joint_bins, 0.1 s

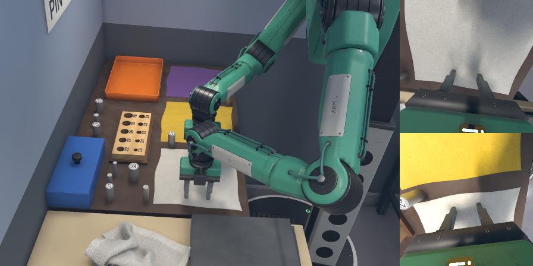R joints 28 -10 -70 76 23 -94 150, 392 185 13, 0 1 -100, -99 -17 0, 49. L joints -3 55 -32 113 43 -78 -42, 366 361 13, 0 -1 -100, -99 -17 0, 52. Torso joints 796. Base. Camera 272 1252 899, 9 -80 -60, -98 -18 8

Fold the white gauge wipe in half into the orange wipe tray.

128 128 128 128 128 128 128 113 128 128 128 128 128 129 128 113 128 128 128 128
